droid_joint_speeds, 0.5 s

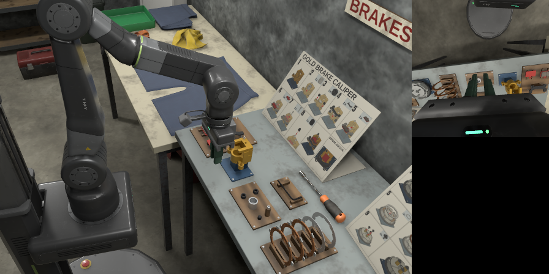R joints 3 12 100 0 69 -10, 411 -86 249, -1 -1 -100, -13 99 -1, 13. Torso joints 490. Base. Camera 196 -799 970, 19 73 -66, 97 -23 2

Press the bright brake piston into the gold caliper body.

[-0.33, 0.43, -0.34, 0.01, -0.10, 0.25, 0.88, 0.000, 0.000, 0.000, 0.000]
